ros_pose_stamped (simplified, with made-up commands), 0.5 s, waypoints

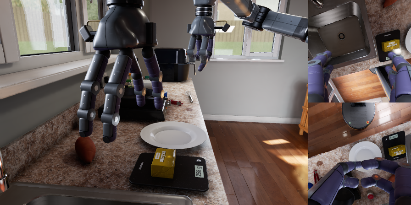R 535 6 295, 0 0 -100, 0 100 0, 0, tips 0 0 175, 22 14 134, -22 12 133, -22 -12 133. L 547 500 263, 0 0 -100, 0 -100 0, 151, tips 22 88 176, 22 -88 176, -22 -88 176, -22 88 176. Camera 343 821 390, 41 -87 -28, -90 -43 0
right_pose: {position: {x: 0.5348, y: 0.0058, z: 0.2955}, orientation: {x: 0.001, y: 1.000, z: 0.000, w: 0.001}}
right_gripper: {position: 0.0000}
right_thumb: {thumb_x: 0.0005, thumb_y: 0.0005, thumb_z: 0.1749}
right_index: {index_x: 0.0221, index_y: 0.0145, index_z: 0.1337}
right_middle: {middle_x: -0.0221, middle_y: 0.0122, middle_z: 0.1331}
right_ring: {ring_x: -0.0221, ring_y: -0.0122, ring_z: 0.1331}
left_pose: {position: {x: 0.5466, y: 0.4996, z: 0.2628}, orientation: {x: 1.000, y: 0.000, z: 0.000, w: 0.000}}
left_gripper: {position: 0.1513}
left_thumb: {thumb_x: 0.0221, thumb_y: 0.0876, thumb_z: 0.1759}
left_index: {index_x: 0.0221, index_y: -0.0877, index_z: 0.1759}
left_middle: {middle_x: -0.0221, middle_y: -0.0877, middle_z: 0.1759}
left_ring: {ring_x: -0.0221, ring_y: 0.0877, ring_z: 0.1758}

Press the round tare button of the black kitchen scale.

right_pose: {position: {x: 0.5266, y: 0.0337, z: 0.2671}, orientation: {x: -0.018, y: 1.000, z: 0.000, w: 0.000}}
right_thumb: {thumb_x: -0.0001, thumb_y: -0.0011, thumb_z: 0.1756}
right_index: {index_x: 0.0221, index_y: 0.0143, index_z: 0.1306}
right_middle: {middle_x: -0.0221, middle_y: 0.0133, middle_z: 0.1303}
right_ring: {ring_x: -0.0221, ring_y: -0.0132, ring_z: 0.1302}
left_pose: {position: {x: 0.5468, y: 0.4995, z: 0.2628}, orientation: {x: 1.000, y: 0.000, z: 0.000, w: 0.000}}
